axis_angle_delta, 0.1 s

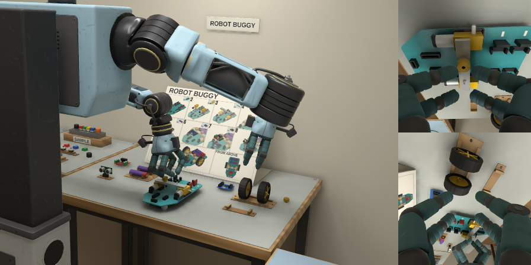R 450 -335 131, -8 23 -97, -94 -34 0, 30, tips 19 -23 130, 19 23 131, -19 23 131, -19 -23 131. L 348 -123 62, -1 -23 -97, 100 -6 0, 14, tips 19 15 109, 19 -15 109, -19 -15 109, -19 15 109. Base. Camera -739 -737 534, 87 42 -25, 45 -89 4

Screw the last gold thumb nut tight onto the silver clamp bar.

right position: 0.0 0.0 0.0; gripper: 3.0; thumb: 0.0 0.0 0.0; index: 0.0 0.1 0.0; ring: 0.0 0.0 0.0
left position: 1.2 0.3 0.0; rotation: -0.02 0.00 1.00 37.5; thumb: 0.0 0.1 0.0; index: 0.0 0.0 0.0; middle: 0.0 0.0 0.0; ring: 0.0 0.0 0.0
base: 0.0 0.0 0.0
